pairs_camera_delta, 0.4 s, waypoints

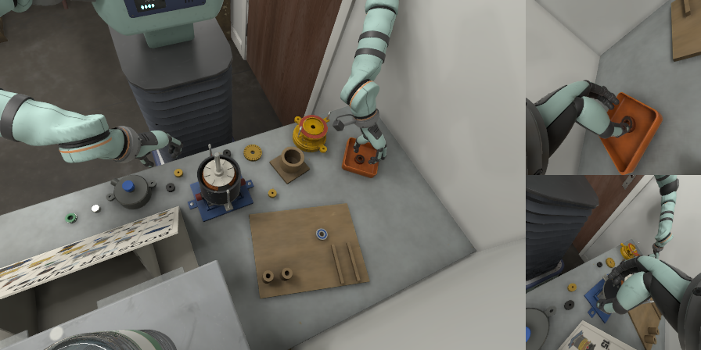R -227 -38 660, -8 45 89, 80 -50 32, 40, tips 13 13 104, 20 65 105, 5 66 105. L 293 -59 850, -8 45 89, -81 -55 21, 37, tips 12 -15 104, 20 -65 105, 6 -65 105. Base. Camera 760, 8 -45 -89

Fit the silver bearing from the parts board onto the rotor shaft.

R: position x=+0 y=+1 z=+0 grip=+1 thumb thumb_x=+0 thumb_y=+0 thumb_z=+0 index index_x=+0 index_y=+1 index_z=+0 middle middle_x=+0 middle_y=+0 middle_z=+0 | L: position x=-62 y=+81 z=-74 rotation rx=-1.7 ry=+10.8 rz=+22.3 grip=+9 thumb thumb_x=+0 thumb_y=+5 thumb_z=+0 index index_x=+0 index_y=-4 index_z=+0 middle middle_x=+0 middle_y=-5 middle_z=+0 | base forward=+0 left=+0 turn_left=+0.0
